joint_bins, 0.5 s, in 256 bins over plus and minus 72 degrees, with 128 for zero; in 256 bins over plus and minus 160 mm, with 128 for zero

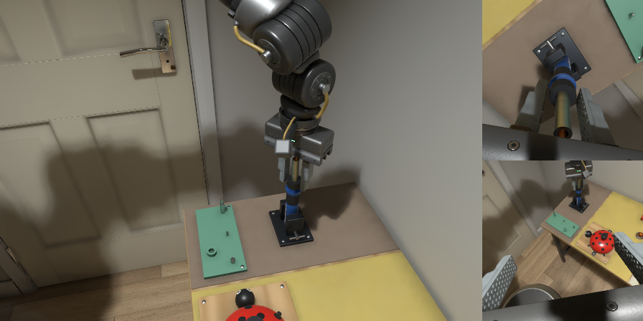R joints 105 32 -62 138 -65 2 -49, 396 -16 500, 24 73 -64, 96 -26 6, 110. L joints 96 31 -133 63 -55 22 -164, 623 409 134, 0 0 -100, -94 35 0, 34. Torso joints 812. Camera 682 -83 586, -24 73 -64, 96 29 -3

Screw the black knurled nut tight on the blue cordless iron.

128 128 128 128 128 128 128 255 131 129 128 131 126 128 128 106 128
